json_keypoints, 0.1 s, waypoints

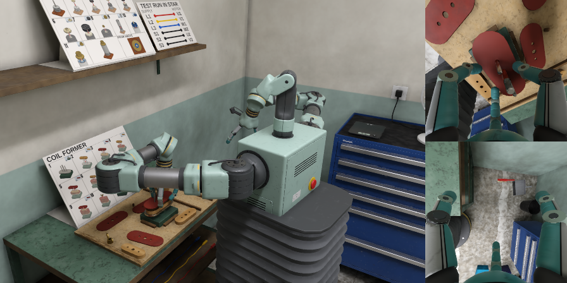R 430 -356 205, 39 -14 -91, -28 -96 2, 142, tips 0 -82 147, 71 41 147, -71 41 147. L 432 162 104, 11 1 -99, 98 14 11, 59, tips 0 41 146, 30 -19 146, -30 -19 146. Camera -520 998 878, 59 -71 -39, -76 -65 1
{"right": {"points": [383.7, -339.7, 314.5, 453.3, -278.3, 203.3, 407.7, -433.8, 207.2], "thumb": [0.0, -81.9, 146.6], "index": [70.8, 40.8, 146.7], "middle": [-70.8, 40.8, 146.7]}, "left": {"points": [418.9, 160.5, 222.9, 471.3, 167.6, 108.1, 393.7, 156.2, 99.2], "thumb": [0.0, 41.3, 146.2], "index": [30.1, -19.3, 146.0], "middle": [-29.6, -19.3, 145.6]}}

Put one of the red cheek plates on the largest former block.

{"right": {"points": [383.6, -339.5, 314.7, 453.1, -278.1, 203.5, 407.6, -433.6, 207.3], "thumb": [0.0, -81.8, 146.7], "index": [70.7, 40.8, 146.8], "middle": [-70.7, 40.8, 146.8]}, "left": {"points": [418.4, 161.3, 209.7, 463.6, 167.2, 94.2, 400.8, 158.0, 86.8], "thumb": [0.0, 37.3, 146.2], "index": [30.1, -17.3, 146.0], "middle": [-29.5, -17.3, 145.6]}}
